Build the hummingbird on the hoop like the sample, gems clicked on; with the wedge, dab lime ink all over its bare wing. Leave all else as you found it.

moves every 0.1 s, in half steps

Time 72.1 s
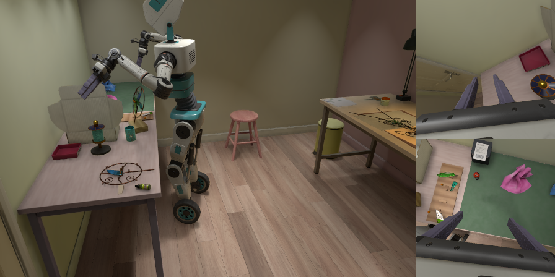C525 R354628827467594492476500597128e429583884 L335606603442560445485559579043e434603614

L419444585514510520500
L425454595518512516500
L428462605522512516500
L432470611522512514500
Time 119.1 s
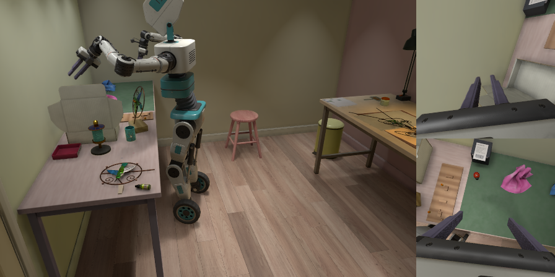C525 R354628827467594492476500597128e429583884 L296602679426567493556567549028e389577624

L492546628498532500500
L502546628498530500500
L512546628498530498500e449492541
L524546626496530494500
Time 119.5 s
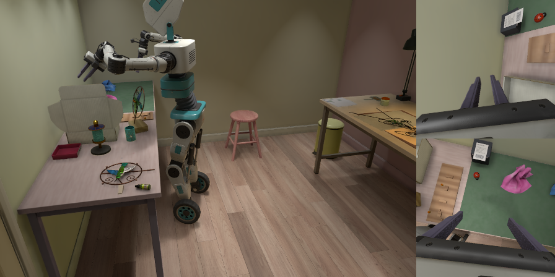C525 R354628827467594492476500597128e429583884 L298613708427568508566567533028e377576632

L534546623494530492500
L546552617490528488500
L558554609486528486500e447490567
L573556597480528482500e451484573
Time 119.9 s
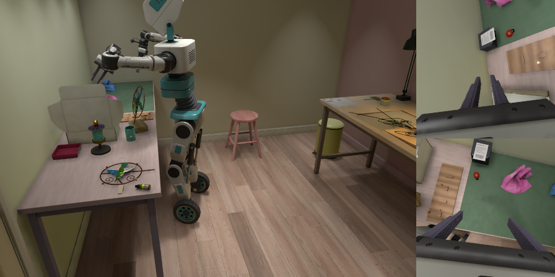C525 R354628827467594492476500597128e429583884 L309624733437576516577562512028e365575645

L585560585474526480500
L597562569468526478500
L607560554464526475500
L617556536464524473500
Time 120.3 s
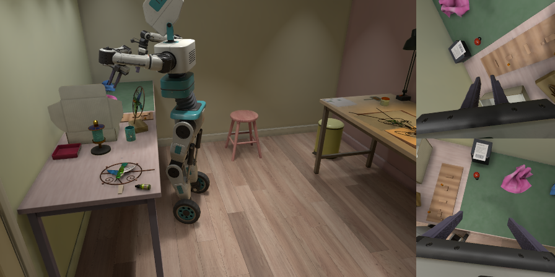C525 R354628827467594492476500597128e429583884 L331637747453588506586547482028e355573665

L624554522466520473500e477494588
L628550510468516476500e483496588
L628548504470510478500e487506592
L624552492470502478500e491518592
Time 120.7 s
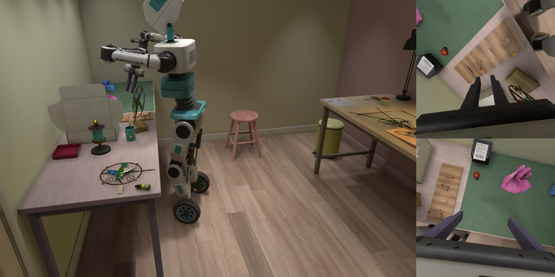C525 R354628827467594492476500597128e429583884 L359649748469594488590525464028e351572685

L614560480468496476500
L590568475468492478500
L562576477468490482500
L536586485476490488500
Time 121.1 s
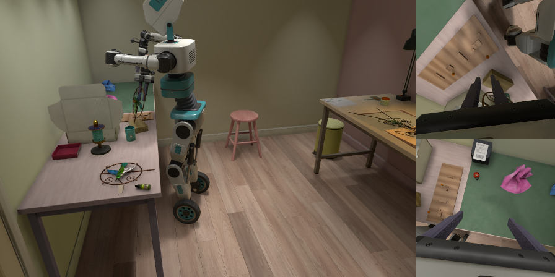C525 R354628827467594492476500597128e429583884 L377664743484592464594503467028e351582703

L516588492486494492500
L506574498
L502554500
L500530500
